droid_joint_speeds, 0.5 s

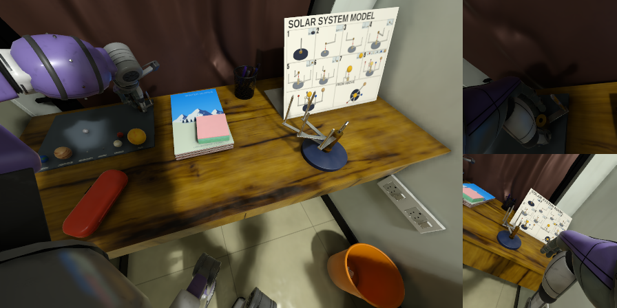R joints 129 111 -83 128 113 -50 -22, 399 -337 200, 21 15 -97, 79 56 26, 96, tips 15 -12 123, 21 106 124, 4 106 125, -13 107 122. L joints 90 87 -71 96 48 -79 101, 439 586 23, 0 0 -100, -14 -99 0, 33, tips 15 -23 124, 24 -71 126, 7 -71 126, -10 -40 66. Torso joints 298. Base. Head 30 55. Camera 182 36 418, 50 29 -82, 50 -87 0

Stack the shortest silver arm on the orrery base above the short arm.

[0.00, 0.00, 0.00, 0.00, 0.00, 0.00, 0.00, 0.00, 0.000, 0.000, 0.000, 0.000, 0.000, 0.000, 0.000, 0.000, 0.000, 0.000, 0.000, 0.000, 0.00, 0.00, 0.00, 0.00, 0.00, 0.00, 0.00, 0.86, 0.000, -0.014, 0.000, -0.001, 0.019, -0.001, 0.000, 0.020, -0.001, 0.000, 0.000, 0.000, 0.000, 0.000, 0.000, 0.000, 0.00, 0.00]
